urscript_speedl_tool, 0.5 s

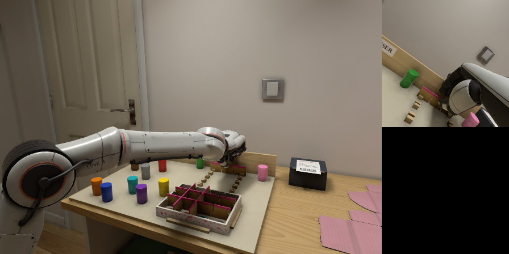R 138 339 873, 24 84 49, 36 -54 76, 14, tips 22 49 177, 34 84 178, 9 84 178, -14 57 94, -30 55 84. Base. Camera 410, -1 22 98, 100 2 0

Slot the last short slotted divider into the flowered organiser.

speedl(in_tool([0.000, -0.023, 0.036, 0.00, 0.00, 0.00]), a=5)
rq_move(229)
set_thumb([0.000, 0.000, 0.000])
set_index([0.000, 0.000, 0.000])
set_middle([0.000, 0.000, 0.000])
set_ring([0.000, 0.000, 0.000])
set_little([0.000, 0.000, 0.000])
set_base([0.000, 0.000, 0.000])
